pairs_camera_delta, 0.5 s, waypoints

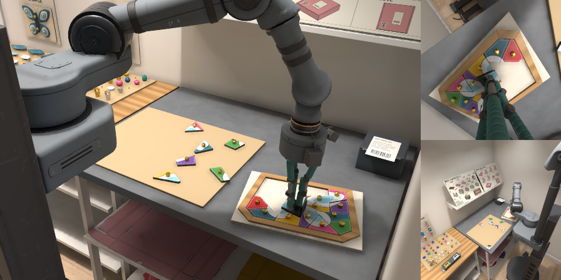R 203 146 993, -1 86 51, -95 -18 27, 11. Base. Camera 666, 1 -86 -50

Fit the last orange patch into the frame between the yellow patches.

position x=+1 y=+7 z=-1 rotation rx=+0.1 ry=+0.0 rz=+0.0 grip=-11
